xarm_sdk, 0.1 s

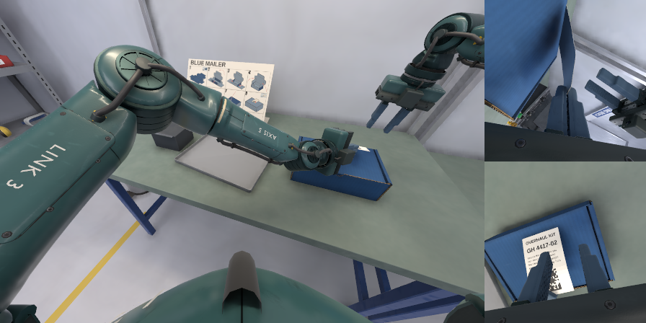R 529 -395 179, 11 7 -99, -46 -88 -11, 34. L 475 -306 138, 45 -87 -23, 29 -10 95, 0. Base. Head 0 41. Camera 113 0 407, 75 0 -66, 0 -100 0
right.set_servo_cartesian([529.1, -394.6, 178.9, -173.8, -3.6, -27.8])
right.set_gripper_position(266)
left.set_servo_cartesian([475.1, -306.4, 138.2, 103.3, 11.7, 30.0])
left.set_gripper_position(2)
base.move(0.0, 0.0, 0.0)
head.move(-0.1, 41.3)

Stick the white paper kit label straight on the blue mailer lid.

right.set_servo_cartesian([535.8, -367.6, 170.7, -177.3, -4.1, -23.9])
left.set_servo_cartesian([473.8, -305.4, 129.2, 103.3, 11.7, 29.6])
left.set_gripper_position(3)
base.move(0.0, 0.1, 0.0)
head.move(-0.2, 41.2)
